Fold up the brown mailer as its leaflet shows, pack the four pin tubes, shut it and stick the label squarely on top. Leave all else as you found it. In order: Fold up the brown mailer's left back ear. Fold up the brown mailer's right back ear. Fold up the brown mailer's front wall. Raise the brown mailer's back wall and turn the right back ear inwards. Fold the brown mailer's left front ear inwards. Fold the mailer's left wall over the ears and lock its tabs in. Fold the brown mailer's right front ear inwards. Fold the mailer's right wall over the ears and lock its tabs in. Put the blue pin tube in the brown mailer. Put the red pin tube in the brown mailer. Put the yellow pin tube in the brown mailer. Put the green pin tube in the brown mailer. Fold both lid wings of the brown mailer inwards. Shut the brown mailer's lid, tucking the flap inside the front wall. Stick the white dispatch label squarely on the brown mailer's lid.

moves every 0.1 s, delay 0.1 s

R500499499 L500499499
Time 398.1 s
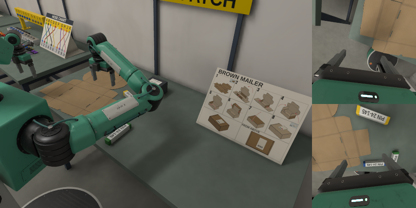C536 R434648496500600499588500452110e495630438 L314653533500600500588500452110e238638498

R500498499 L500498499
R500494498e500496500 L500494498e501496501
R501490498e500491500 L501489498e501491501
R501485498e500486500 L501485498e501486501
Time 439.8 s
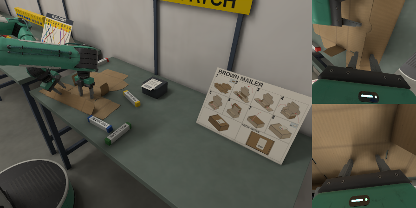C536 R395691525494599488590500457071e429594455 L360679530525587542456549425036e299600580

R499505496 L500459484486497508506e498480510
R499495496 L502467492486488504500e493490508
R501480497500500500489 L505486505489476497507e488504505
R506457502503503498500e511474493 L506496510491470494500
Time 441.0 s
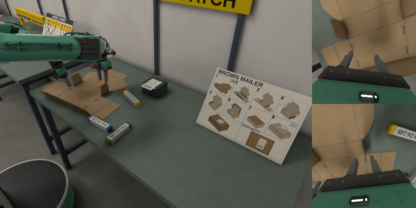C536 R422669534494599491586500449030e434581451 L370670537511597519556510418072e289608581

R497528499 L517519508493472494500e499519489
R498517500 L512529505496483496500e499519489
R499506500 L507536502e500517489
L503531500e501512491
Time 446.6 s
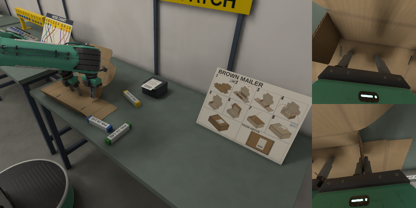C536 R409684513494599492584501446004e436588440 L376689540512598517580501440073e290620573

R499516498512499491500
R499515499510499492505
R499514499508499493500e500505494
R500514500505499495500
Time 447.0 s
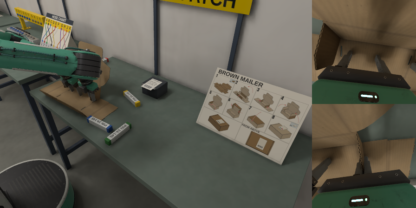C536 R408688512507599511584501446003e438590431 L376689540512598517580501440073e289620573

R500515501502499498500
R500514502
R500510502
R500510501499499500500
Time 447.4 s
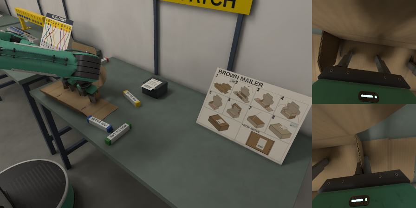C536 R408690511509598516584500446003e438591430 L376689540512598517580501440072e289620573

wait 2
R500510501499499500490 L499502502
L498492503499500499475
L496478506501499498500
R500510501 L494466509503499497462e493485514
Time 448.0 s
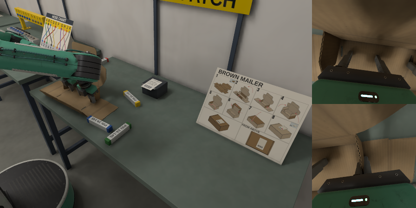C536 R408690512509598516585500447003e438591430 L376688540512598517580500440062e289620574

L492463510504498497500e492483515
L490465512503498497474e491484514
L486470515e486485515
L481475519e480485516
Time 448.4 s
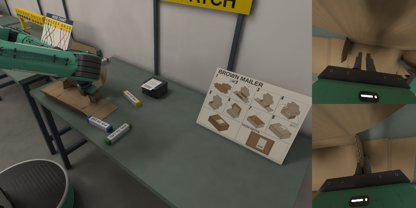C536 R408690512509598516585500447003e438591430 L373673544516596522582499443003e285613580

L474485524
L468495527
L468502527
L473506524
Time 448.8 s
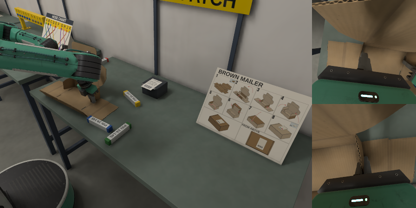C536 R408690512509598516585500447003e438591430 L362666554516596522582499443000e272608587

R500508500 L484511515
R500506500499500500514 L494514506e495501500
R500505500499500500510 L498513499
L497510496
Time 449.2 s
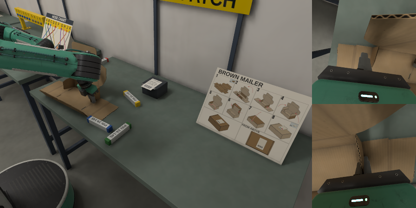C536 R408690512509598516585500447003e438591430 L354670561516596522582499442000e262608589

L496507494
L496505494
hold
L499501498
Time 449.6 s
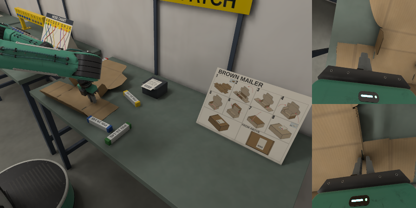C536 R408690512509598515585500447013e438591430 L353674559516596522582499443000e262609588

hold
R499505499500500500487
hold
hold
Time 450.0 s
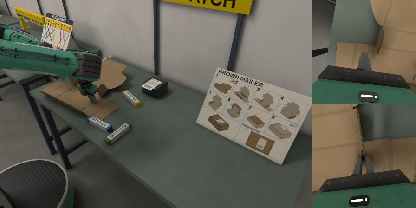C536 R408690512509598515585500447002e438591430 L353674559516596522582499443000e262610588

hold
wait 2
R498495497 L502502479500499500524
R497482496499500500517 L506504460500500500540
R498462495498501502500e506478496 L515504459500502501539
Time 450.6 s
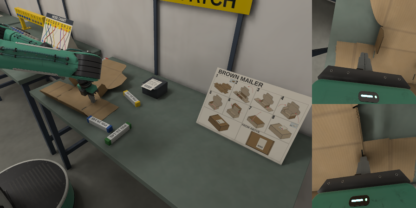C536 R408690512509599514585500447000e438591430 L353674556516596522582499443010e263611587

R497448495495502504531 L523505468498503503540
R501446501492503505500 L529506475497504503525e538505486
R507452511490503506504 L531508479497505503524e537503485
R518470526488502508500 L532516488e532505484
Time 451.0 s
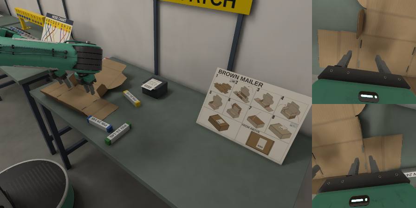C536 R408671511505600508583500445031e441580429 L363677541513597519580501440075e278616581

R525489536487500509497 L531525496499502501504
R520509531490500507500 L522525501
R511522518494500504496 L511520502
R504528506 L502517500
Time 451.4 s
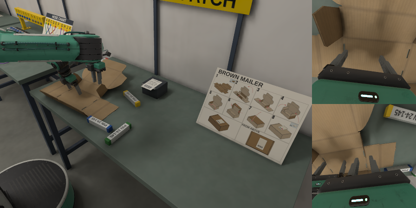C536 R417665524493599491582500443032e438578443 L376686538511598516577502437099e290619574

R500527501 L499514499
R500518499 L498511499
hold
hold
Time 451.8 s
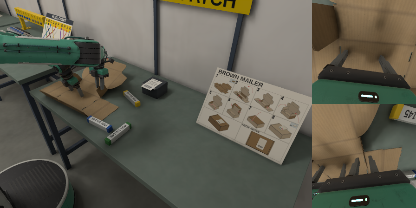C536 R418675525492599489583500444029e435584447 L377689539512598517577501437098e290620573

hold
R499499500500500500497
hold
R500499500500500500497
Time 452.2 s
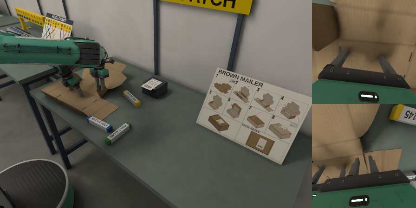C536 R418676525492599489583500444027e435585447 L377689539512598517577501437098e290620573

R500500500500500500497
R500500500500500500497
R500500500500500500497
R500499500500500500497
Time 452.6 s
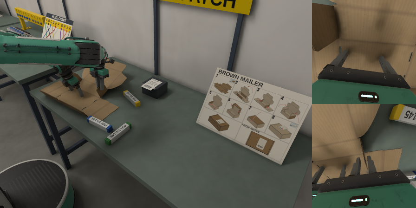C536 R418676525492599489583500444021e435585447 L377689539512598517577501437098e290620573

R499499499500500500497
R499499499500500500497
R500500500500500500497
R500500500500500500497
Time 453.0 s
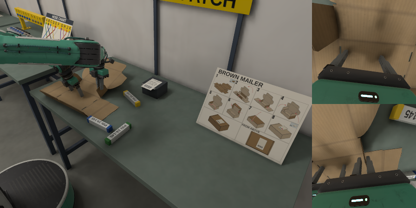C536 R418676525492599489583500444015e435585447 L377689539512598517577501437098e290620573

R500500500500500500497
R500500500500500500497
hold
R500499500500500500497
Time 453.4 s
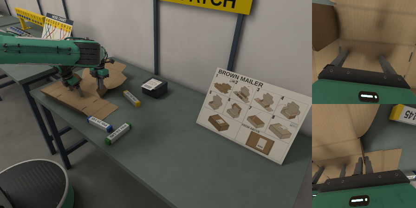C536 R418676525492599489583500444009e435585447 L377689539512598517577501437098e290620573

hold
R499499498499500500500
R492499489496500503500e500498501
R484500479492500505497
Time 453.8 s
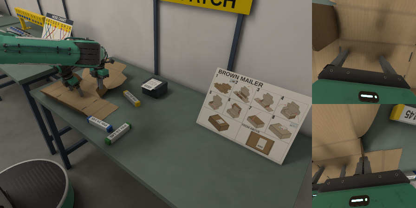C536 R418676525492599488583500444003e435585447 L377689539512598517577501437098e290620573

R481506475492500505500
R480512473494499504500
R481520474496499503507
R483526477496499503507
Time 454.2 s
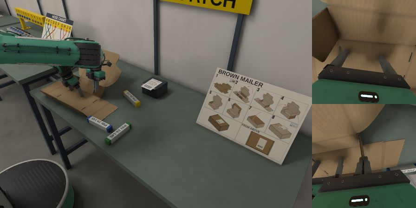C536 R412676517488598482582500443002e436585444 L377689538512598517577501436098e290620573

R490520487497500502507
R497510495
hold
hold
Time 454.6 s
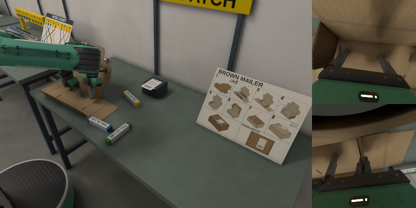C536 R407682511486597479582500443003e436588441 L377689538512598517577501436098e290620573

R500504500500499500500
hold
hold
R498508498505500496505
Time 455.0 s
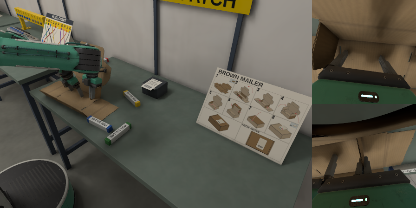C536 R407682510486597479582500443003e436588441 L377689538512598517577501436098e290620573

R497512496512501491500e505498484
R497514495515500489500
R498513496514500490500
R498512497512500492500
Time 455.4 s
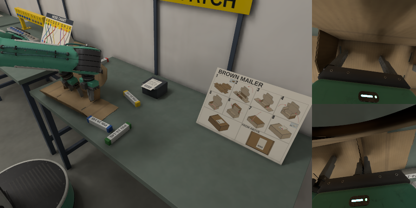C536 R406685509497600495582500443003e438588435 L377689538512598517577501436098e290620573

R498511498510500493500
R499511499508500495500
R499511500505500496500
R499513499
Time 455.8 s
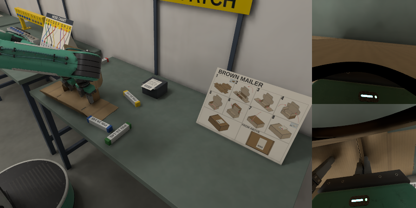C536 R406688509508599512582500443003e438590429 L377689538512598517577501437098e290620573

R499515499
hold
hold
R500511499497500502500e499500507 L497502499
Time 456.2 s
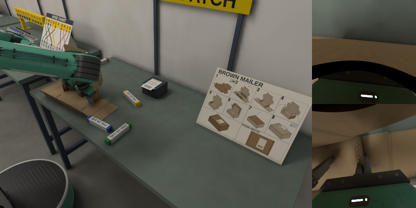C536 R406690509510598514582500442003e438592429 L377689538512598517577501437098e290620573

R500511499494500505500 L496492498499499500476
R500511499491500506500 L492475496498498498500
R500511499491499506500 L488459494497496496466e489488514
R500510500492499506500 L484454492497496496500e488486515
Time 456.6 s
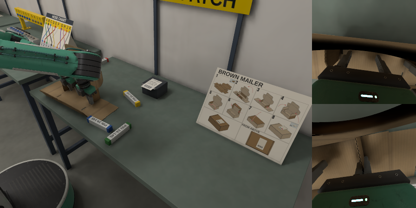C536 R406690509506599508582500442003e438590431 L375684537513598516578499438074e288620574

R500510500491500506500 L482455491497496496479e487488513
R500510500492500506500 L472465488496497497500e480494512
R500510500492499505500 L461476486496498498490e472499511
R500510500494499504500 L451488483496499499500e465503509
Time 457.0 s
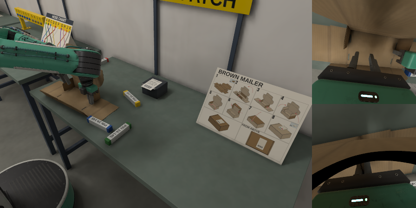C536 R406691509499600498582500442003e437590435 L367666533519598512581491442032e281615580

L445497481496500499488e460505507
L442501481495500499500e457505506
L442501481495500500490e456505504
L445505482496500500500e456505501
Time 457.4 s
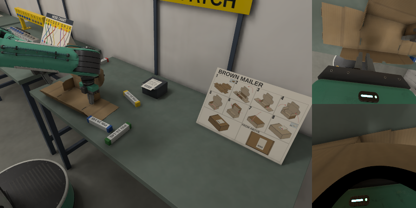C536 R406691509496600494582500443003e437590437 L344663524521598506581486444010e265617584

L451514484496500499500e456505497
L471533490e467509494
L493549499
L509549510
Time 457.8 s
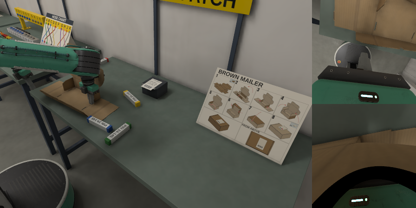C536 R406691509496600494582500443003e437590437 L325671518523597501581482444000e247620582

L517537520
L518513528498501500500
L517493531496501500500e499480514
L521485528493501500500
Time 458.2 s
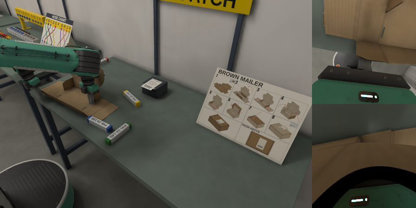C536 R406691509496600494582500443003e437590437 L330686525522598500581482444000e245621581

R500510499 L528485521491502500500
L534487510490503499500
L537490498489503499500
L535495485489502500500
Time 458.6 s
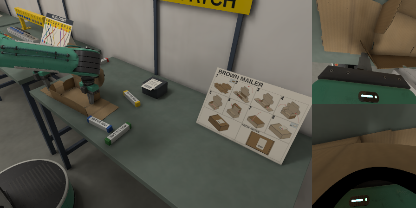C536 R406691509495600494582500443003e437590437 L341680535522597487579474445000e248615586

L531496480490502500500
L516487488493501499500e514498500
L502474501
L494468507
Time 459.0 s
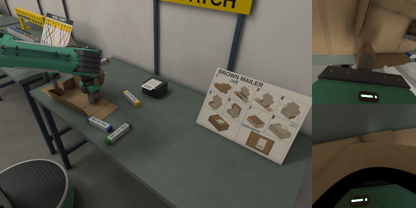C536 R406691509495600494582500443003e437590437 L353676529522594473578466447000e258616585

L492469510501500501525
L486482521505500504500
L480496533509500506540
L476503539510499508500
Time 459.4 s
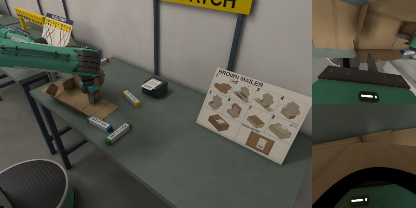C536 R406691509496600494582500443003e437590437 L349664534521595475578469446025e255609589

L475504540511499508528
L476508538510499507500e485486506
L477516534509499506519e485490504
L478533526505500504500
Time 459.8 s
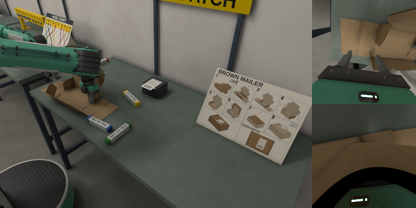C536 R406691509496600494582500443003e437590437 L338666551510599490581486444074e248603592

L481546517502500502500
L489543508
L496532502
L500520499
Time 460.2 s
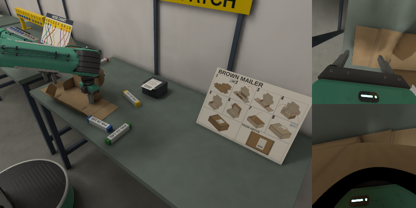C536 R406691509496600494582500443003e437590437 L330683560506600495582492444090e241606590

L501513499
L501510499
L500509500
L500509500
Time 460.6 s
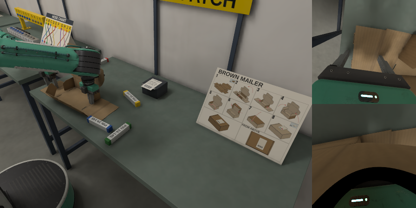C536 R406691509496600494582500443003e437590437 L330689559506600495582492443091e242609588

hold
hold
hold
R499510499 L507506498499500499500
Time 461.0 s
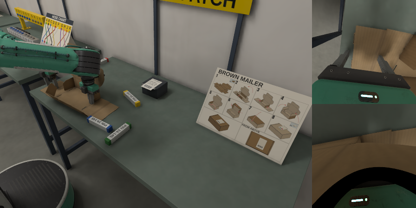C536 R406691509496600494582500443003e437590437 L330690559504600497582495443090e243609588

R498510500 L513505495500501501500e516503499
R497510500 L516504494e516503499
R496510501 L514502493
L509502495
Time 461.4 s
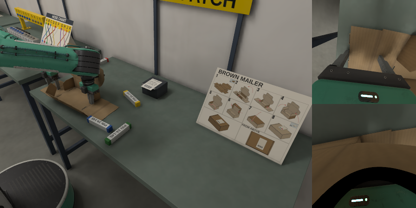C536 R406691509496600494582500443003e437590437 L333690558501600498582498443092e249610588

hold
hold
L508501495
L509499495499500498500
L509497495501500500500
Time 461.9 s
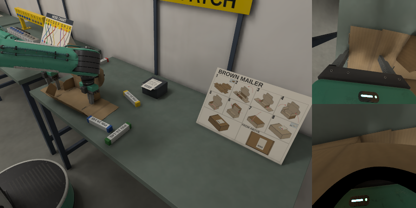C536 R406691509496600493582499442003e437590437 L333690558501600498582498443093e249610588

L509496496503501502500
L509495495504501504500
L509493495504501505500
L509489494501501501500
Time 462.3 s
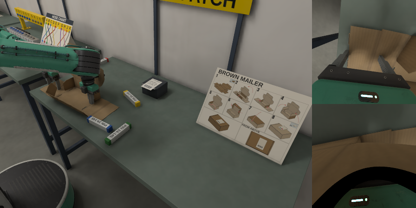C536 R406691509496600493581500442003e437590437 L334689558494600503582507444093e254610588

L510484493498501496500
R496510500 L511480492494501491500
R497510500 L512479492491500488485
L511480493491500486500
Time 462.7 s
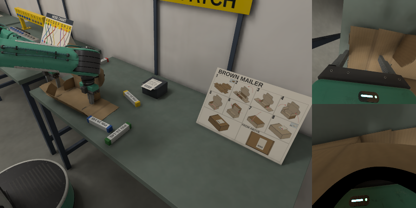C536 R406691509496600493581500442003e437590437 L335683557495600503582506443093e254608589

R497510499 L510483493492501484472
L505488496494500485500
R498510498 L501491498495499486486e473494500
L501496498496499487500
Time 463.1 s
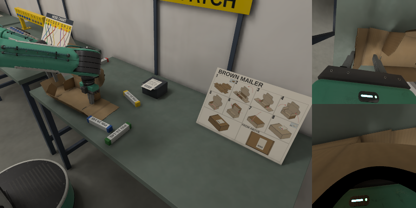C536 R406691509496600494582500442003e437590437 L338675556514599493581485444056e244606590

R499510498 L503501497497499489486
L501505499498499492500
L498508501498499495494
L501515499498500497500
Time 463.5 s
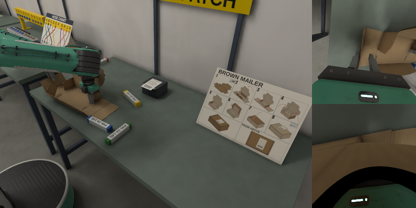C536 R406691509496600494582500442003e437590437 L338676555529595490578470446030e235606589

L505519497
L504513497
L502505498
hold
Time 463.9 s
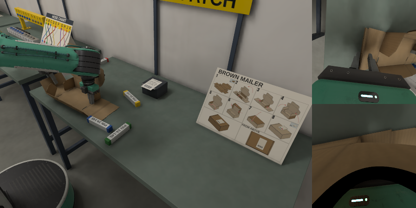C536 R406691509496600494582500442003e437590437 L339682555532594488577467446025e235608587

L500500499500500500493
hold
L500500500500500501482
hold
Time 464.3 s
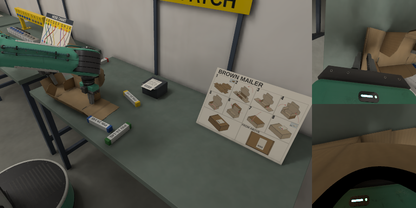C536 R406691509496600494582500442003e437590437 L339682555532594488577467446018e235609587

hold
hold
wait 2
L504490497503500503500
L508480494505500506500
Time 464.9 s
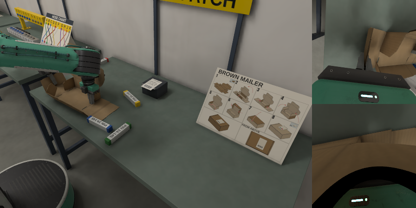C536 R406691509496600494582500442003e437590437 L339682555531594488578468446002e235609587

L514475491506500508500
L518476488506500508500e541497505
L522480486506500508500e547497503
L523484484506500507500
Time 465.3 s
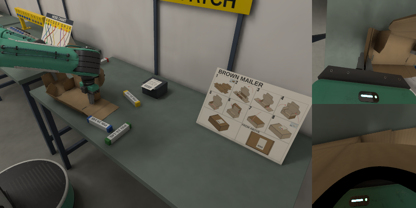C536 R406691509496600494582500442003e437590437 L344671551519598497581483444002e248607589

L523489484505500506500
L521495485504502505524
L514499484504513504500
L507503483504526503540
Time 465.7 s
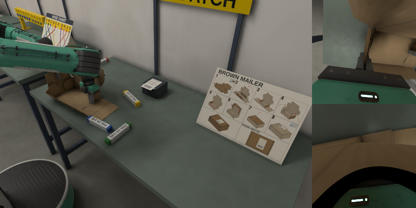C536 R406691509496600494582500442003e437590437 L353667545509600504580495441015e266607589

L499502479502537501526
L492502475500545499534e506490503
L486503474498547499500e500489505
L482503475498546499529e498491504
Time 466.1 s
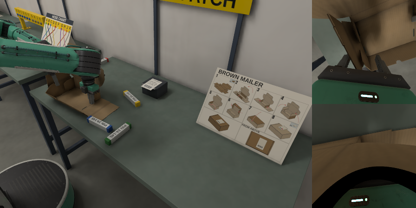C536 R406691509496600494582500442003e437590437 L352668535509600501534498406079e273605589

L480504477499543499500e497493504
L480504481501536500508
L487503488504521500500
L496504494507508498500
